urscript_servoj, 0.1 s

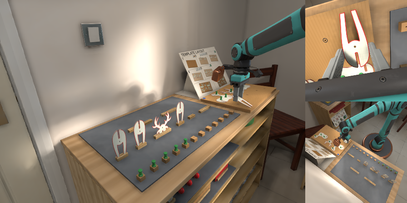R joints 20 -1 113 0 69 -35, 589 -188 54, 0 0 -100, -26 97 0, 49. Base. Camera 47 574 377, 83 -43 -35, -48 -88 -6
servoj([0.3417, -0.0249, 1.9650, 0.0001, 1.2007, -0.6056])
rq_move(142)
set_base([0.000, 0.000, 0.0000])

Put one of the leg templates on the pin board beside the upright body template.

servoj([0.3349, -0.0045, 1.9817, 0.0001, 1.1637, -0.5980])
rq_move(153)
set_base([0.000, 0.000, 0.0001])
